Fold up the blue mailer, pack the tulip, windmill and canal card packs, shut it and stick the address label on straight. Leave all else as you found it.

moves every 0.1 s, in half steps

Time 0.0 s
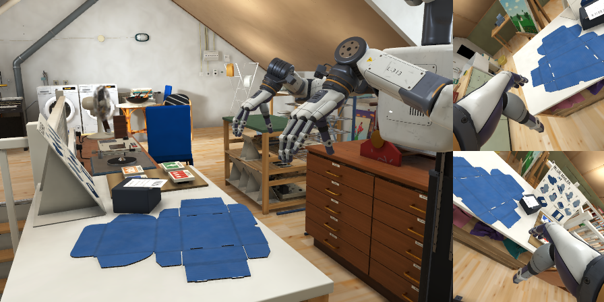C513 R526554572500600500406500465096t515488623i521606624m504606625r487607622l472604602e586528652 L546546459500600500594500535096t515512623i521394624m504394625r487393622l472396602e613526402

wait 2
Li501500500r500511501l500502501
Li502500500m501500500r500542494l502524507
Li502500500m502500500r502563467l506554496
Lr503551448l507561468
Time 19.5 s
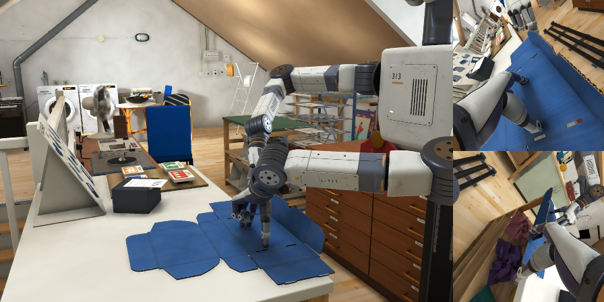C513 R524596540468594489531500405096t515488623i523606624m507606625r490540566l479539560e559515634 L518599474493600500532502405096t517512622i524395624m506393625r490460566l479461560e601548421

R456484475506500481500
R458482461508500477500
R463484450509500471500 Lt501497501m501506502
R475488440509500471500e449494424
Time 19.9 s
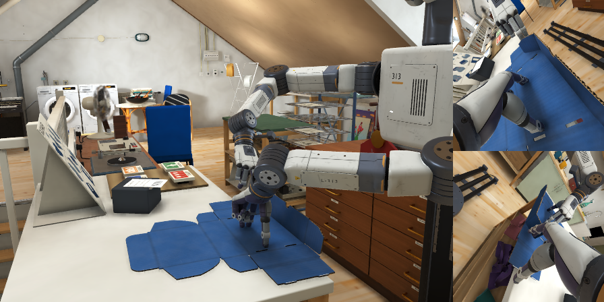C513 R517593535480598493532500405096t515488623i523606624m507606625r490540566l479539560e551515624 L518599474493600500532502405096t517512622i524395624m506393625r490460566l479461560e601548421

R486492434509500471500m498501501e452492421
R498498438509502474500 Lt500496501
R508506445509502474500
R520510452507500478500m500501500
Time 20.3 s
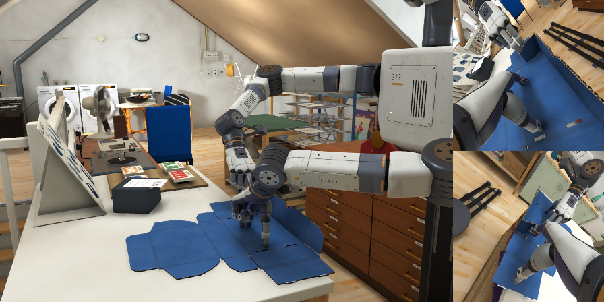C513 R516591523499600500531500405096t515488623i523606624m505606626r490540566l479539560e543514609 L518599474493600500532502405096t517512622i524395624m506393625r490460566l479461560e601548421

R530514459506500484500
R537516469i501502499 Lt500496500
R539514480m501500499
R529510489 Lm501506502
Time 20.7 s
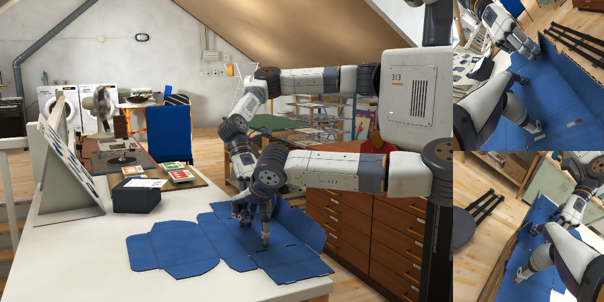C513 R524594515508600503531500405096t515488623i523605624m506607626r490540566l479539560e541516604 L518599474493600500532502405096t517511622i524395624m506393625r490460566l479461560e601548421

hold
Ri501501500 Lt500497501m501507502
hold
hold
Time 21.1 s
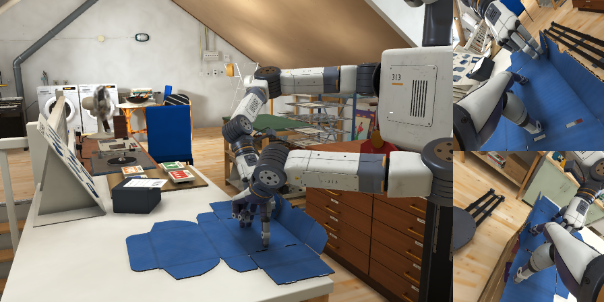C513 R526594515508600503531500405096t515488623i524607624m506606625r490540566l479539560e541516605 L518599474493600500532502405096t517511622i524395624m506393625r490460566l479461560e601548421

R491500504
R462486529497500507500e509492523 Lt499496501
R431472555493502515500e517486545
R422460552478504518500i500499500e526500558 Lm502507502
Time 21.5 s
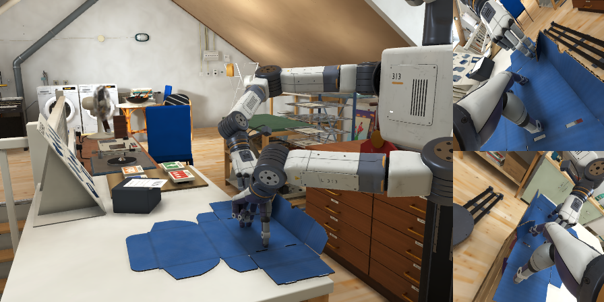C513 R520591520503600501531500405096t515488623i524607624m506607625r490540566l479539560e543514609 L518599474493600500532502405096t517511622i524395624m506393625r490460566l479461560e601548421

R432460528463508514500e529520558 L505522497497498495500
R441462493451510507500 L507504500497486495500
R445472467448510502500 L514486502498472494500
R446480457446510499500 L520482503498458494500t500500501
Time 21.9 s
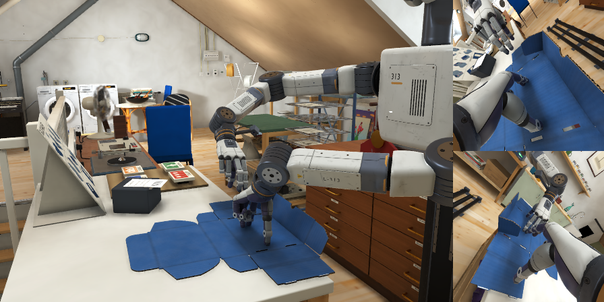C513 R507583520496596471526473407096t515488623i524606624m506607625r490540566l479539560e547521617 L520598475495600499541501409096t516508623i524395624m508398627r490460566l479461560e603548419

R444486461444508497500e512596486 L520484503501450494500t500503501m500500499
R441498475442506501500e516616474 L522492507502446496500t500503500m499495498
R438510485442504504500e519622457 L520498508502446496500t500502500
R437520490443504503500e516614435 L517506507502448496500m499496499
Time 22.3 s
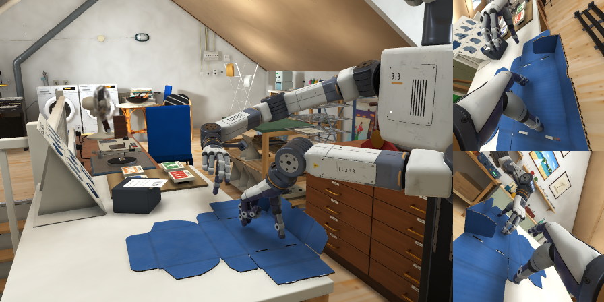C513 R497581514494581442522444420096t515488623i524606624m506607625r490540566l479539560e550541612 L523596475498600499567501425096t515512623i524395624m507396626r490460566l479461560e609547413

R439526489446502503500e514602412 L516516506502452496500
R461536490462502502500e510578417 L511526502502468499500
R485542489480502502500e510552437 L507532500502484499500
R499530491e507526468 L503524500
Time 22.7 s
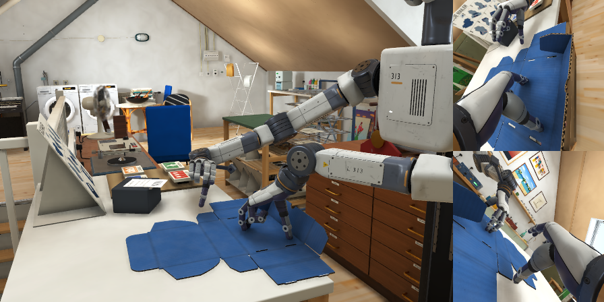C513 R487585512492559420522423441096t515488623i524606624m506607625r490540566l479539560e552557598 L526599476499600500584501446096t515512623i524395624m507394625r490460566l479461560e612550412

hold
Lm499500501
Lt501500500m499500502
hold
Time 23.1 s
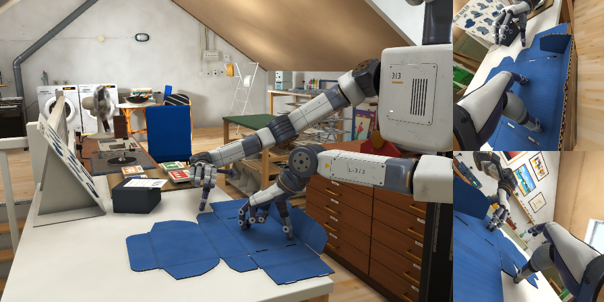C513 R487588511491558419523422442096t515488623i524606624m506607625r490540566l479539560e552558596 L526599477498600501585503447096t514513623i524395624m507394624r490460566l479461560e612550412

Lm499499502
L502520496494500502500
L505518497491500511500
R499504488 L508516497488500521500t502499500
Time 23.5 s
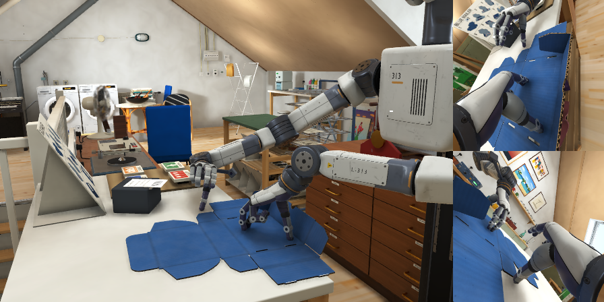C513 R487588511491558419523422442096t515488623i524606624m506607625r490540566l479539560e552558596 L526599477493600498585505447096t514513623i524395624m506394626r490460566l479461560e613551412

R504504475e505514487 L509514496488500525500m499499500
R509502464e509520481 L508514494492500520500t502498501
R509502464e509522481
R508502473t502502501e507516485 L498520494504500495500t502498501
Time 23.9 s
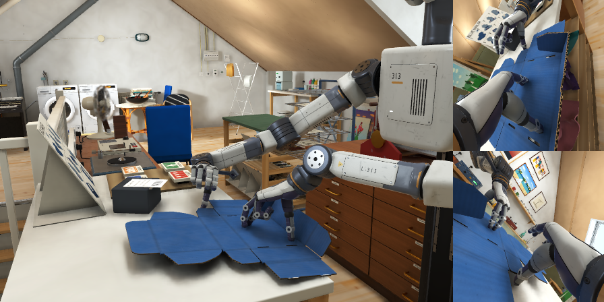C513 R488588506491558419523422441096t513485622i524606624m506607625r490540566l479539560e553561594 L527598477481598492584512447096t514514622i524395624m505393626r490460566l479461560e616553410

R505502482e503508490 L497520495507500483500m501500500
R502496486504496499500t505505502e495498493 L494520495512500475500t503494502
R505484479513490501500t506506503e488488489 L494520495512502472500m502501499
R509470467518490502500t506507503e485482493 L497520495511502480500t504493502
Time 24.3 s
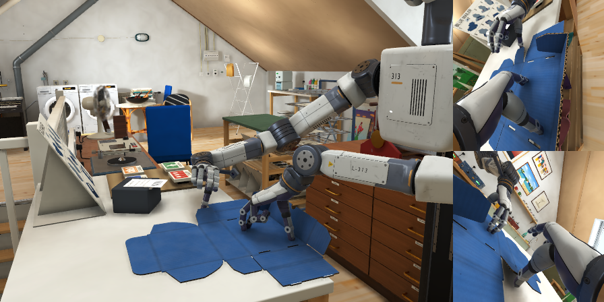C513 R489587504493562422525425439096t513484621i524606624m506607625r490540566l479539560e553561592 L526599476495600498585503448096t515514622i524395624m506393625r490460566l479461560e612550412

R511462456521496502500t506507503
R512468450521504502500t504505501 L503520498501500494500t502495501
R512476448521506502500t502503500 Lm501502502
R513488445521506502500t500502500 Lt501496501m501503502
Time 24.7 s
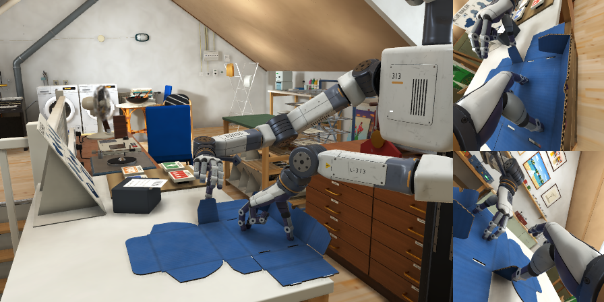C513 R492581495491572432526435428096t518490623i524606624m506607625r490540566l479539560e550557592 L526599476498600500585502448096t516512623i524395624m506392624r490460566l479461560e612550412

R513498442520506503500t499501500
R511510443520506503500t498500500 Lm500504502
R510520444521506502500e482478474
R508530448521506502500t498499500e482476471 Lt500497500
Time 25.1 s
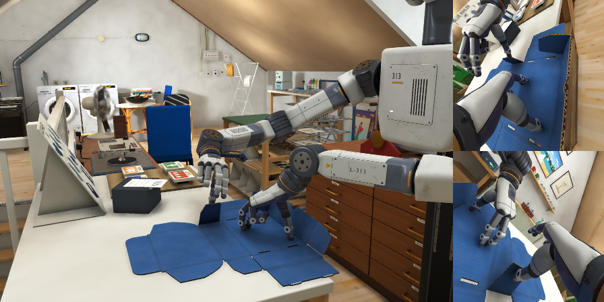C513 R495582484487581443524447419096t517490623i524606624m506607625r490540566l479539560e547553588 L526599476497600500585502448096t516512623i524395624m506392625r490460566l479461560e612550412

R508538453521506502500t498499500 Lm501504502
R507546461521504502500 Lm501505502
R504550468521504502500t498500500
R501538480514504502500 Lt500497501
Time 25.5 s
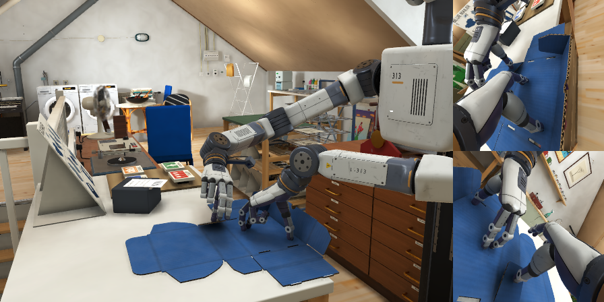C513 R497591476484589456522460411096t515488623i524606624m506607625r490540566l479539560e545550582 L526599476497600500585503448096t516511622i524395624m506392625r490460566l479461560e612550412

R499520491 Lm501506502
R497508500
hold
Rt501501500 Lm501506502
Lt499496500
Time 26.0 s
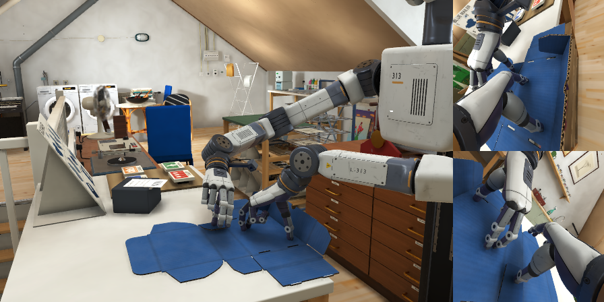C513 R497592475483590459521463410096t514488623i524606624m506607625r490540566l479539560e544549581 L526599476497600501585503448096t516512622i524395624m506393625r490460566l479461560e612550412

R492490506502498499500
R484452523507496500500 Lm501507502
R482420540512502496500t502502500 Lt499497501
R494426548521516488500t501501500e477426548
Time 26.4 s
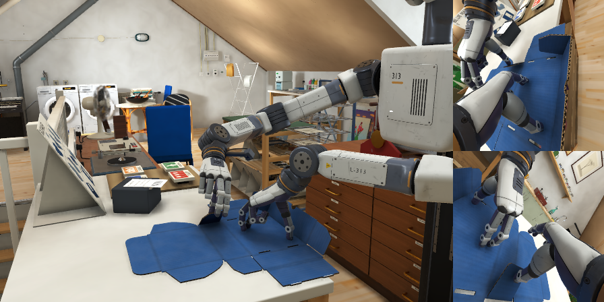C513 R495586478483591462523466409096t515489623i524606624m506607625r490540566l479539560e542544584 L526599476497600501585503448096t516511622i524395624m506393625r490460566l479461560e612550412

R513452542526530482500t500499500 L503502498
R526472533527538476500 L504454495498500494500
R537484525526540474500 L512410486m501507502
R554490521524542476500 L529390472497506500500t500502500m500499499
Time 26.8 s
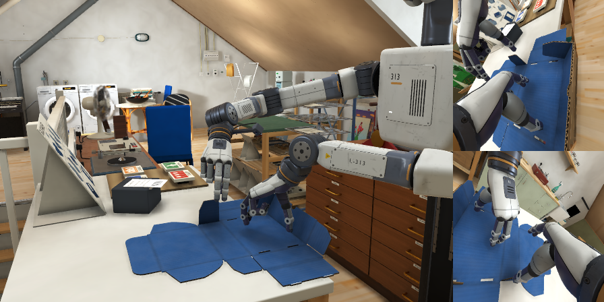C513 R499577487491598484496483402096t515488623i524606624m506607625r490540566l479539560e539530592 L527591475499600500586501448096t515508623i524395624m507399627r490460566l479461560e612546410

R575498513522542480500 L559416456495514503500t500504500m499495498
R597512503520538486500 L587456439493526507500e582464433
R597538496514530492500 L605486427492532510500e612472429
R569572493509520496500 L610500420492536510500m500499500e627472433
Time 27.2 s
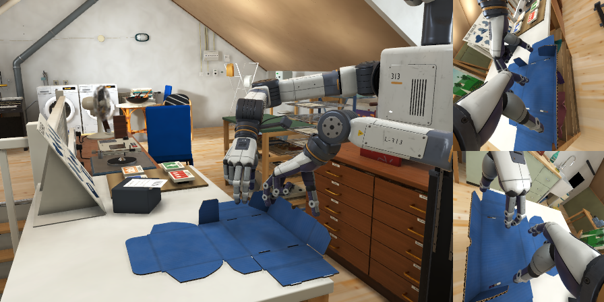C513 R517580489499600498470498405096t515488623i524606624m506607625r490540566l479539560e539524594 L542579464493600496577503436096t515512623i524395624m506394625r490460566l479461560e626539397

R532594497505510497500 L611502422492536510500e632468444
R510592500 L611502425492536510500
R501574502 L605508427491538511500
R500556500e504524492 L592526433487540516500
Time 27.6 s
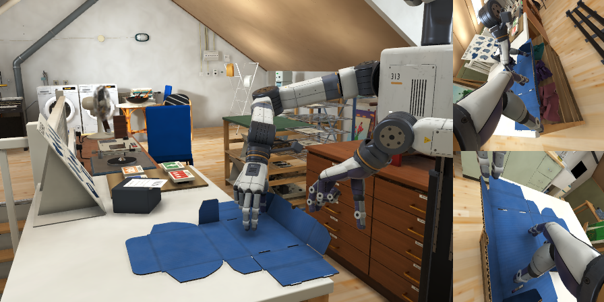C513 R521597489500600500466500406096t515488623i524606624m506607625r490540566l479539560e540532592 L564579449484598493559504419096t515512623i524395624m506394625r490460566l479461560e653532388

R500538500e503514493 L563548446485540520500
R501524502m500500501 L520576466482536523500
L482588481483528521500
Rt500499500 L459576487491516511500
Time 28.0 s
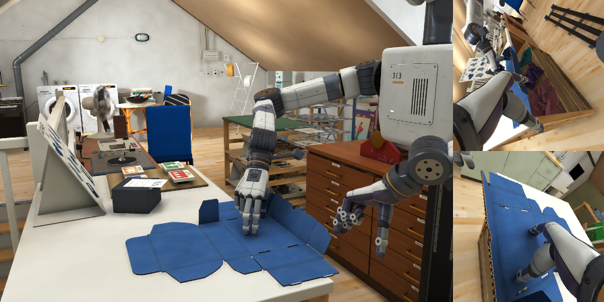C513 R521599489499600498466498406096t515488623i524606624m506606624r490540566l479539560e540534592 L570592441467594488537501407096t515512623i524395624m506394625r490460566l479461560e663532388

L459548487496506505500
Rm500501502 L474522491
Rm500502502
hold
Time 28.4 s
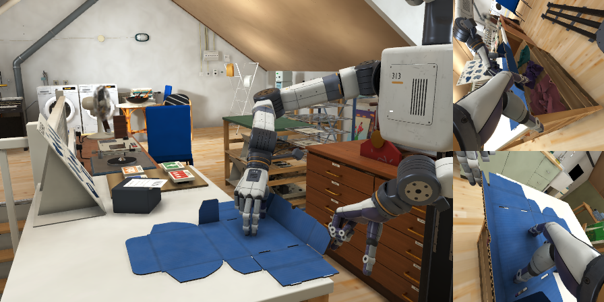C513 R521599489498600498466497406096t515487623i524606624m506605625r490540566l479539560e540534592 L565598439464593487534500406096t515512623i524395624m506394625r490460566l479461560e659535389

hold
Rm501503501
hold
L495502496
L494502495
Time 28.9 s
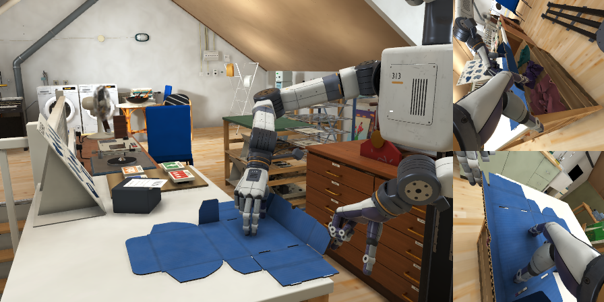C513 R521599489498600497465497406096t515488623i524606624m506605626r490540566l479539560e540534593 L565598439464592487534500406096t515512623i524395624m506394625r490460566l479461560e659535389

Rt500500499m500504500
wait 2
Rt500501500
Rt500502501m500504501 L496504498
Rt501504501
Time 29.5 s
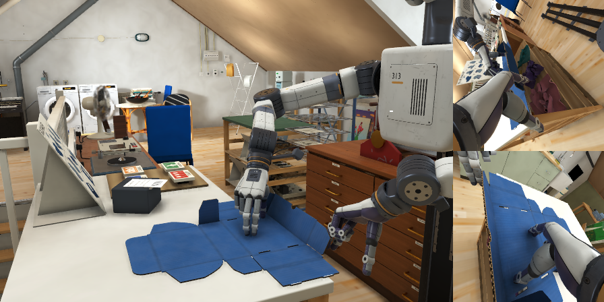C513 R521599489498600497466497406096t515488622i524606624m506606625r490540566l479539560e540534593 L564598439464592487534500406096t515512623i524395624m506394625r490460566l479461560e659536389

L487500495500500497500
Rt501504501 L476496490502500496500
Rt501504501 L468492486503500493500
L463490482504500492500
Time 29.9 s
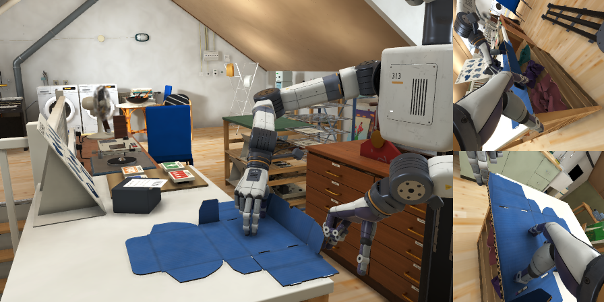C513 R521599489498600497466497406096t515489622i524606624m506607626r490541566l479539560e540534593 L561596438467594488534500406096t515512623i524395624m507394625r490460566l479461560e656536389

Rm501504500 L455486485504500488500
L450484491506498484500
Rt500503501m501503500 L443480503508498477500m499499500
L442480514510500473500
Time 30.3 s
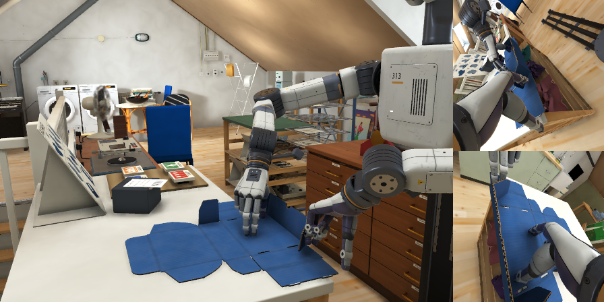C513 R521599489498600498465497406096t516490623i524606624m506607625r490540566l479539560e540534593 L552593437479598492534500406096t515512623i524395624m507394626r490460566l479461560e645538391

L443484530511500470500
L448490541511500470500m498499499e409500530
L460500548509500471500
Rm501502500 L470506548509500474500
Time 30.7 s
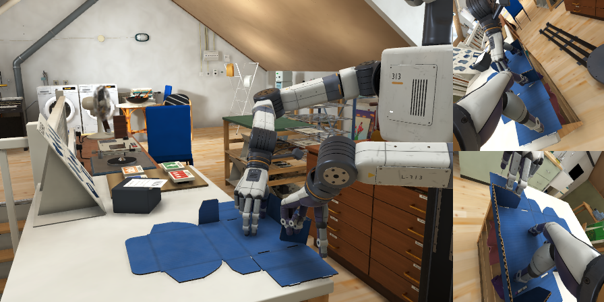C513 R521599489498600498465497406096t516490623i524606624m506607625r490540566l479539560e540534593 L544591445496600499534500406096t515512623i524395624m506394625r490460566l479461560e628539397

Rt499502500 L484512548508500480500m500498500
L494516548506498484500m501500500
L509518548
Rt499503501 L517516542
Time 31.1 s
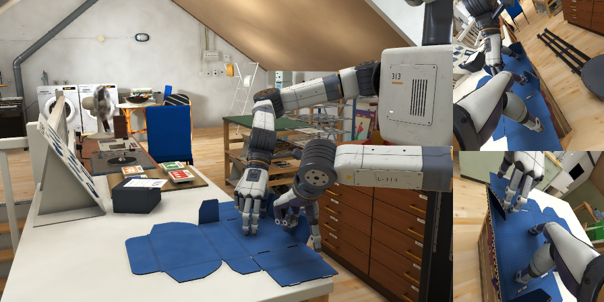C513 R521599489499600498465498406096t516489623i524606624m506607625r490541566l479539560e540534592 L544593456508600503535500406096t515512623i523395625m506393625r490460566l479461560e620541401

L514510527
Rm501501501 L507506510i501497499
hold
L497504500502502499500
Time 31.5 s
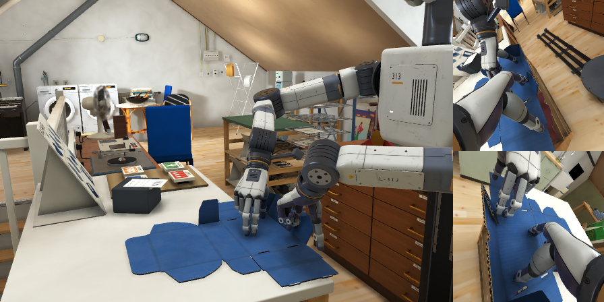C513 R521599489499600498465498406096t516489623i524606624m506607625r490540566l479539560e540534592 L546594458508600503535500406096t515512623i523393624m506394625r490460566l479461560e622542401

hold
Rt498503500
hold
Li501500500
Rm501500501 L490494472498500504500
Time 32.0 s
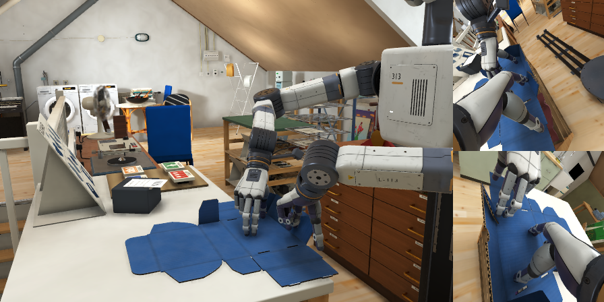C513 R521599489499600498465498406096t516490623i524606624m506607625r490540566l479539560e540534592 L546594458508600503534500406096t515512623i524393624m506394625r490460566l479461560e621542401

Rm501500502 L481480431495502511500
L471464406499500520500
L467456415512496531500i500501500e539486475
L456460448527492535500
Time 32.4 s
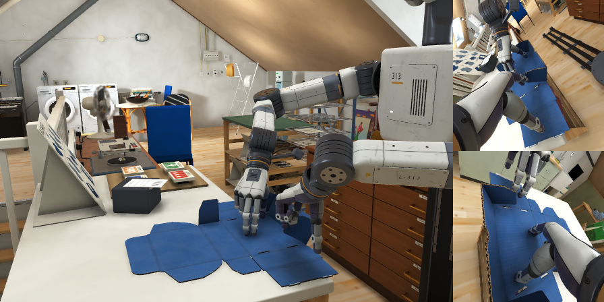C513 R521599489498600498465497406096t515490622i524606624m506607626r490541566l479539560e540534593 L540586443492599507535509407096t515512623i524394624m506394625r490460566l479461560e626539398

Rm500500501 L441468478539488534500
L429480496545490532500
L426488496545490532500
L429498486544492535500
